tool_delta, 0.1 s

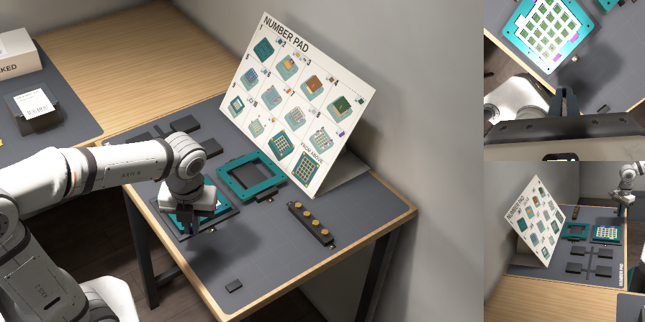R -105 913 757, 1 100 6, 99 0 -12, 7. Camera 985, 0 69 73, 100 0 0

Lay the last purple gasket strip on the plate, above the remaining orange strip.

R556468503498505528493
